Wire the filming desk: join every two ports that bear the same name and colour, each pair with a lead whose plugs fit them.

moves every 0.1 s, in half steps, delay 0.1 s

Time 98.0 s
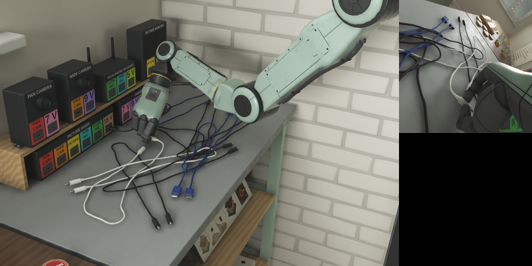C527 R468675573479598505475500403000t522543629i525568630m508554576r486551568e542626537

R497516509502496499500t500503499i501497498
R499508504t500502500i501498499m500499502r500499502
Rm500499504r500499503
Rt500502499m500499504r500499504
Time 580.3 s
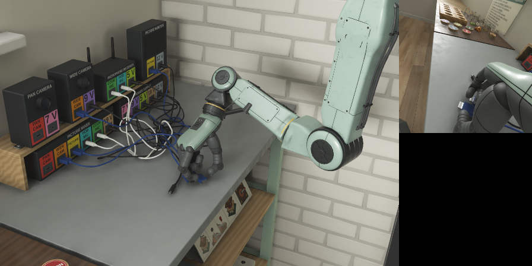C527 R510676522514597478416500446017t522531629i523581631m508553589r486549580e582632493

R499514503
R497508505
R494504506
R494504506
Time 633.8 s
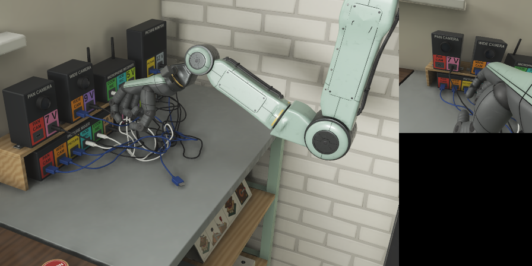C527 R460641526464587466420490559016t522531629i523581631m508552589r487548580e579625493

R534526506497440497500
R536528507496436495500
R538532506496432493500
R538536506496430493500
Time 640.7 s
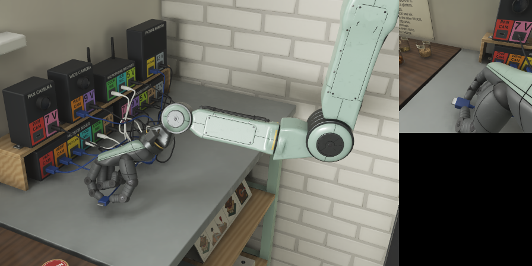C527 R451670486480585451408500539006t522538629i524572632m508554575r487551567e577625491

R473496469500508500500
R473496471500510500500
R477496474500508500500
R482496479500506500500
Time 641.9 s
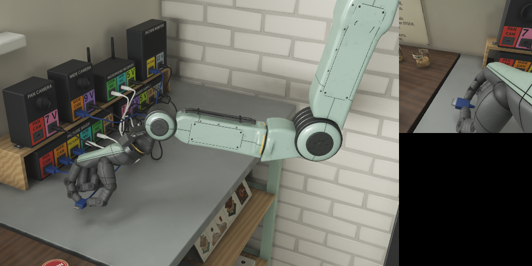C527 R440666479474585454413500550006t521538628i524573632m508554575r487551567e570624490

R448470507504514499500
R446466510504516499500
R448466513504516499500
R451464518503516497500
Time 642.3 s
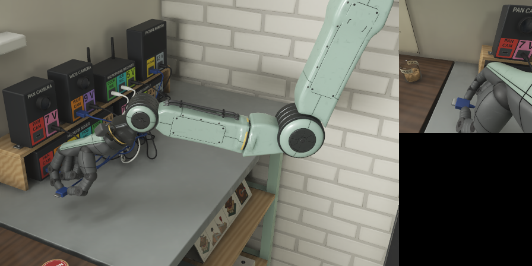C527 R429660482470586459419500559006t521538628i524573632m508554575r487551567e560622489

R460466524501518497500
R470468529502520499500
R482476529504526499500
R494484525504534499500
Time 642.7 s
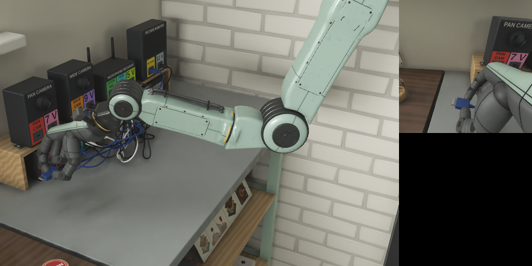C527 R421653488465587464429500570006t521538629i524573632m508554575r487551567e551619489

R497488522502540499500
R498488520502540499500
R499490522503540497500
R499492522503540497500
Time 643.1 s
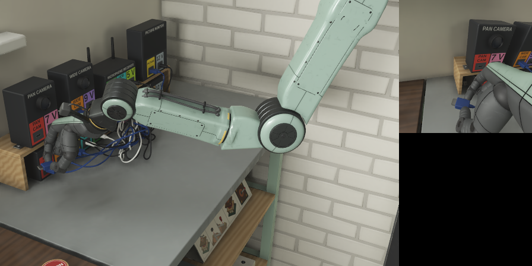C527 R420650493457587476451500587006t521538629i524573632m508554575r487551567e548618487

R499492522501540497500
R501494521501540497500t507528484
R501494521501540497500
R501494521503540497500
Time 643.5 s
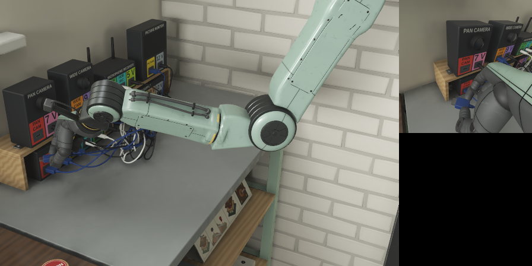C527 R420649499453588490480500598006t522538629i524572632m508554575r487551567e542615485

R499492523503540495500
R497494524501540496500
R497494524499540498500
R498494526501540497500
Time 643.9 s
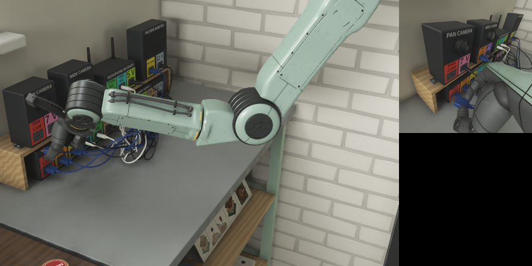C527 R420648504454588504509500600006t525538629i524572631m508554575r487551567e533610482

R496494527501540496500t502529483
R494496527499540496500
R492496528499534498500
R492496528501526497500t501528484i506474482
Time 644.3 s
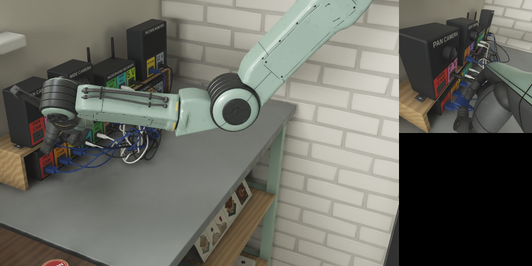C527 R419647511458589517538500592006t525538629i524572631m508554575r487551567e522602481

R493498523499514498500t501525486i506476484
R492498520t501522488i505478486
R495500510500502500500t500519490i504481488r500501500
Rt500515493i503484491m500500499r500501499
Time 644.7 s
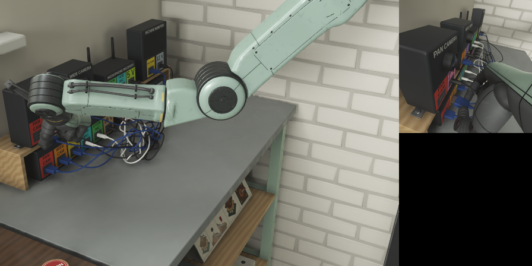C527 R418647516460589521547500588006t525538629i524572631m508554575r487551567e515596482

Rt500514494i503486492
Rm500500501
R500498500499498498500m500500501r500500501
R493498504502492493500
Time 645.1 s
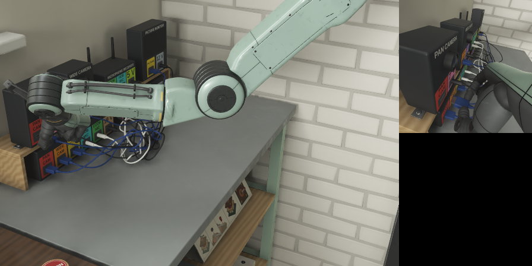C527 R418647515461589521547500588006t524538629i524572632m508554575r487552566e515596482

R484498509503490489500
R482498510501492491500
R484498508
R487500506
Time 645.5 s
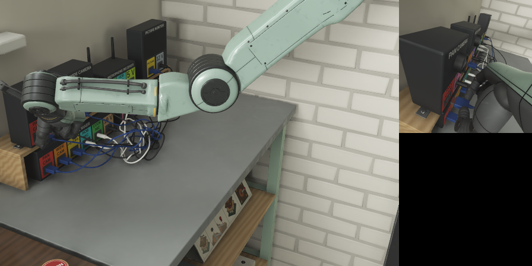C527 R415646517465592520541496591006t523538629i525572632m508554575r487552567e512593483

R491498505
R492498503
R494500502
hold
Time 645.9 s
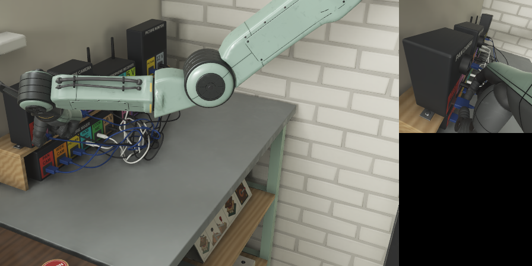C527 R413646518465592520541496591006t523538629i525572632m508554575r487552567e509590483

Rt502517492i503482490
Rt503520490i504480487
Rt504522488i504477485
Rt505525486i505475483
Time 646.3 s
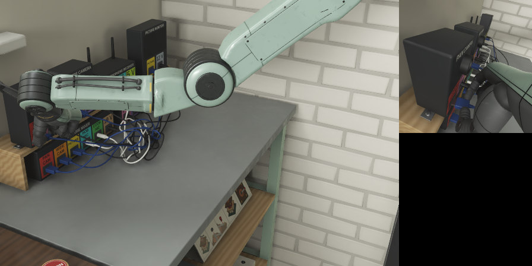C527 R413646518465591520541496591006t522538629i524572632m508554575r487552567e509590483

Rt504522489i505478486
Rt504524487i505476484
Rt504526485i506474482
R498500501500502500500t505529483i507472480
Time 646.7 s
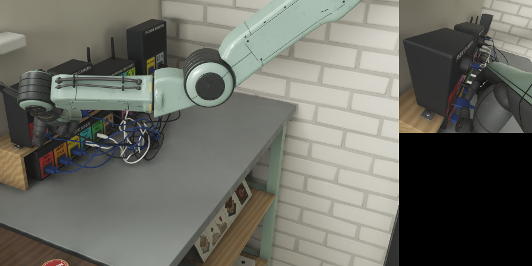C527 R413646518465591520541496591006t522538629i524572632m508554575r487552567e509590483

R499500498500510500500
R499498498500518500500
R497498499497514499500
R496500501
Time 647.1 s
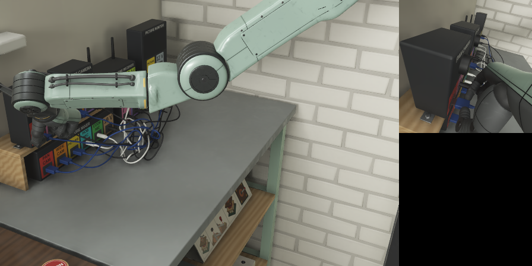C527 R412646518466591523549496587006t522538629i524572632m508554575r487552567e506586483

R495500504500504500500
R493500504
R491500503500502500500
R491500503500502500500
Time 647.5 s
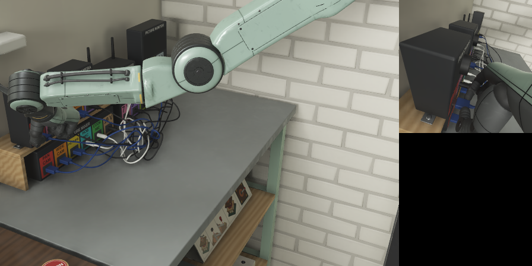C527 R412647518467592523551497586006t521538629i524572632m508554575r487552567e503582483

R491500503500502500500
hold
hold
hold
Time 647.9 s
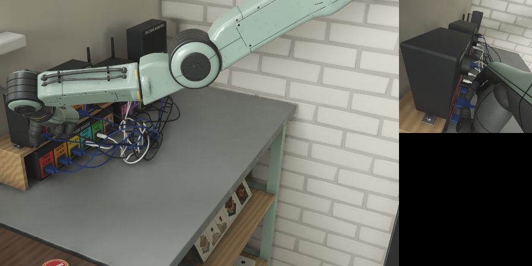C527 R412647518467592523552497585006t521538629i524573632m508554575r487552567e502580483

hold
R492500503
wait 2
R494500502502502499500
R491500503
R485500505
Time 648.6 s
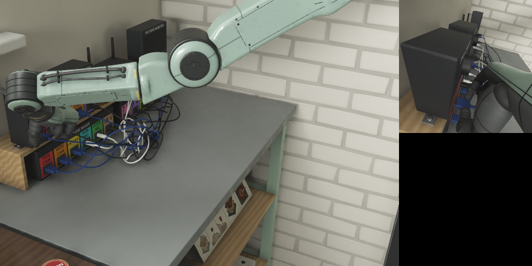C527 R412647518468591524553496585006t521538629i524573632m508554575r487552567e501579483

R480498509
R478496509
hold
hold
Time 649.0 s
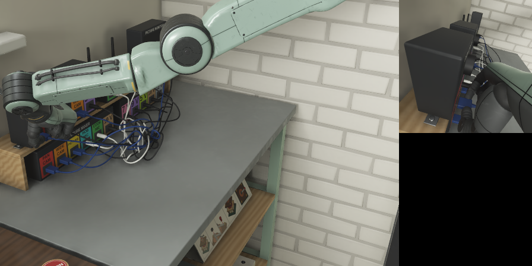C527 R410647519468591525553496585005t519540627i524573632m508554575r487552567e496571483

hold
hold
R494496502t505521489i505477486
R494498502t501508497i501491496
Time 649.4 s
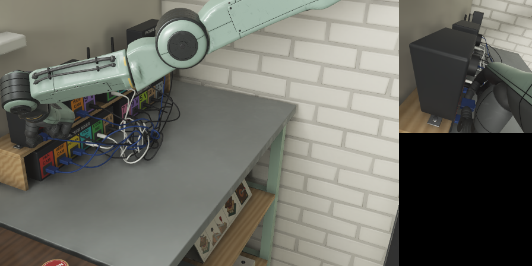C527 R409647520468592524553496585005t519540628i524572632m508554575r487552567e495570483

Rt500499500i500499500
Ri500501500
Rt501498500
Ri500500499
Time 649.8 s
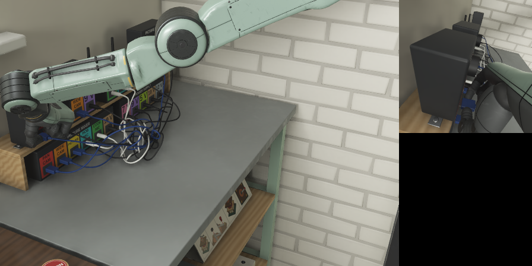C527 R409647520467591525553496585007t518538628i523575633m508554575r487552567e495569483

R501502497501500502500t500497500i500501499
R507502496501498504500t501494500i499506498m500499504r500498503
R517502494501496504500t502495501i500505498m500498508r500498506
R519500494501498504500t503498501i500504498m500498509r500499506
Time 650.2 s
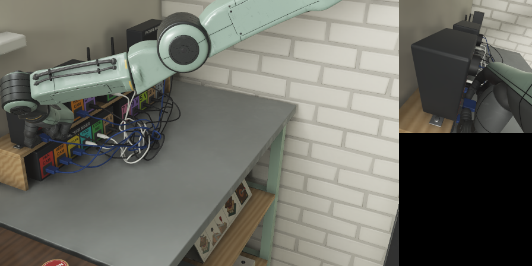C527 R409647520466591525552497585011t519535628i523577632m508554576r487552568e498574483

R518502496502498506500m500499509r500499507
R516504497500498506500m500500506r500499506
R517504494500496506500i500499500m500501504r500498505
R520504491503494509500r500499503
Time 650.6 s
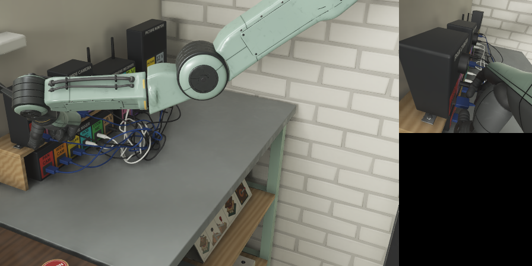C527 R412647518462589524551498586014t522533629i523581630m508552587r487550576e507587482

R519504494503496508500i500498501m500500501r500499502
R509502497
R502500499501500502500
hold
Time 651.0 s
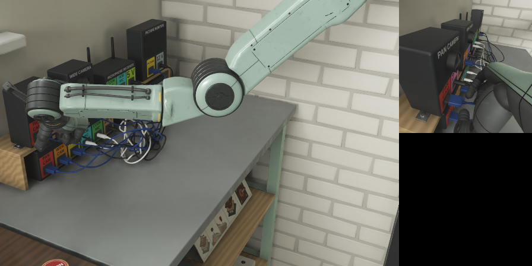C527 R415648517457587524548500588013t522533629i523579630m508552589r487548580e514595482

hold
Rt500503500i500496500
Rt500504500i500495500
Ri500495500
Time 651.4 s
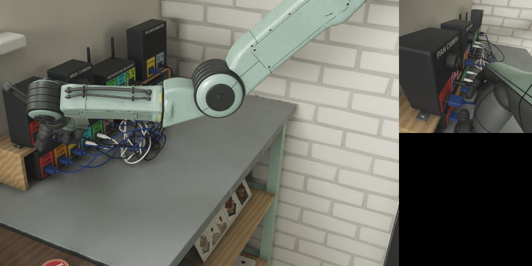C527 R415648517457587524548499588013t522534629i523578631m508552589r487548580e514595482

Rt500503500i500495500
Ri500495500
Rt500502500i501495500
Rt500502500i501495500
